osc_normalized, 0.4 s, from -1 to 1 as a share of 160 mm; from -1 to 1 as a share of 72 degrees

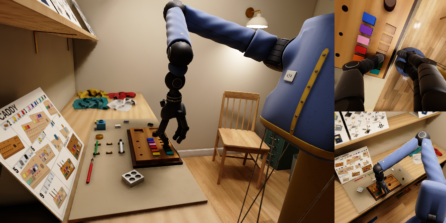R 594 -106 876, -6 -14 -99, -89 -43 12, 33, tips 0 -29 176, 15 27 178, -15 27 178. Base. Camera 740 645 1237, -15 -94 -30, -99 13 8

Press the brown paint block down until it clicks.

[-0.002, 0.000, -0.079, 0.000, 0.000, 0.000, 0.57, 0.000, 0.000, 0.000, 0.000, 0.000, 0.000, 0.000, 0.000, 0.000, 0.000, 0.000, 0.000]
